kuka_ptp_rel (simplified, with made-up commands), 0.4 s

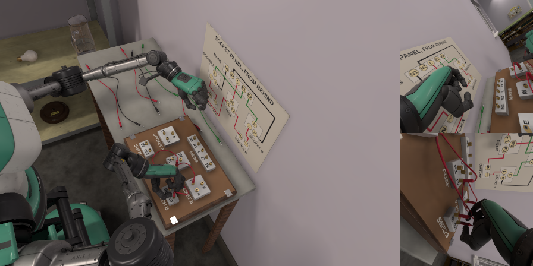R joints 133 29 -121 127 56 -103 73, 484 -168 72, 11 -74 -66, 99 11 4, 5, tips 16 32 106, 18 60 108, 6 45 63, -10 42 57, -22 41 52. L joints 78 31 -43 78 100 -54 -40, 670 37 163, 24 -51 -82, -35 75 -57, 5, tips 18 -32 106, 18 -62 108, 6 -43 74, -10 -40 66, -21 -39 60. Torso joints 153. Base. Camera 313 -462 900, 35 46 -82, 87 -48 10

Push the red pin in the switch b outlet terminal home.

R: PTP_REL {A1 2.77, A2 10.97, A3 4.43, A4 3.84, A5 0.48, A6 9.88, A7 1.09}
R: GRIP(5.3)
R: SET_thumb({thumb_x 1.0, thumb_y 1.8, thumb_z -0.9})
R: SET_middle({middle_x 0.0, middle_y -0.8, middle_z 7.2})
R: SET_ring({ring_x 0.1, ring_y -3.3, ring_z 5.5})
R: SET_little({little_x 0.8, little_y -2.1, little_z 4.6})
L: PTP_REL {A1 0.07, A2 -0.03, A3 0.00, A4 -0.05, A5 0.00, A6 -0.03, A7 0.01}
L: GRIP(5.5)
